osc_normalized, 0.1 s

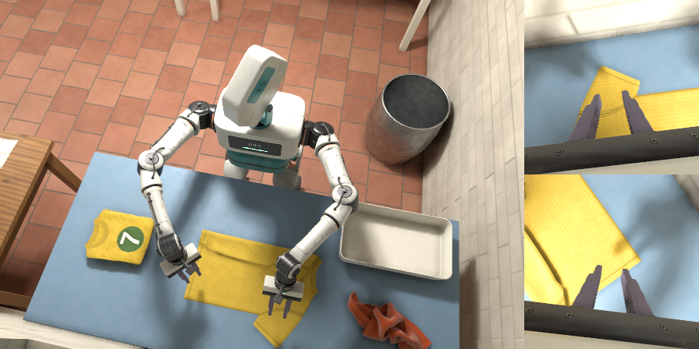R 642 -135 77, 18 18 -97, 71 -70 0, 37. L 708 197 101, 47 0 -88, 0 -100 0, 40. Base. Camera 826 152 1536, -40 -7 -91, -19 98 1

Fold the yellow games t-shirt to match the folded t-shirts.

[0.000, 0.000, 0.000, 0.000, 0.000, 0.000, 0.42, 0.000, 0.000, 0.000, 0.000, 0.000, 0.000, 0.37, 0.028, 0.000, 0.000]
